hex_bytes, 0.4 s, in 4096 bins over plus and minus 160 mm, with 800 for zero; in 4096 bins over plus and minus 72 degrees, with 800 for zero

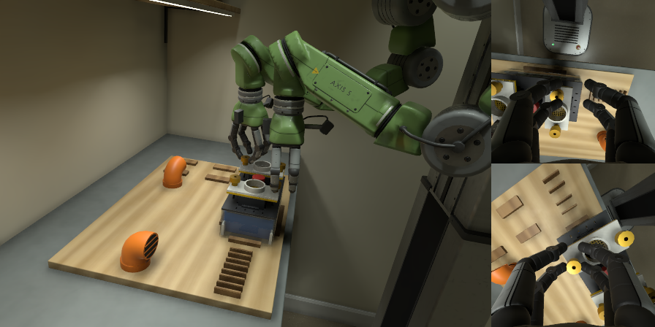R 43 313 818, 10 99 12, 76 0 -65, 15, tips 18 -16 147, 18 15 146, -18 19 147, -18 -17 147. L 111 297 634, 8 100 -1, -11 0 -99, 33, tips 19 24 146, 18 -24 146, -18 -25 146, -18 25 147. Base. Camera 473, 4 39 92, 100 -10 0

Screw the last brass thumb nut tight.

7BF8947FF73D7FFD0DDFE8008008008008008008007F37F38008137FD7FF7F47F58028007E4BD7800800800800800800800800800800800800800800800
